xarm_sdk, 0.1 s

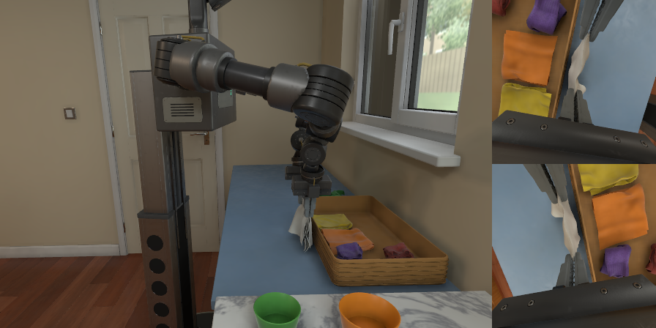R 412 -107 937, -4 18 -98, 99 17 -1, 4. L 393 1 937, 4 -26 -96, -99 -17 0, 3. Base. Camera 370 -1012 1299, -16 96 -22, 99 16 -2
right.set_servo_cartesian([411.6, -107.5, 937.0, -179.7, -10.4, 99.5])
right.set_gripper_position(32)
left.set_servo_cartesian([393.2, 1.2, 936.9, 179.7, -15.5, -80.3])
left.set_gripper_position(27)
base.move(0.0, 0.0, 0.0)

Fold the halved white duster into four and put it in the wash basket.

right.set_servo_cartesian([435.5, -103.0, 926.9, -179.9, -10.5, 99.5])
right.set_gripper_position(47)
left.set_servo_cartesian([417.9, 5.1, 926.7, 179.9, -15.6, -80.2])
left.set_gripper_position(0)
base.move(0.1, 0.0, 0.0)
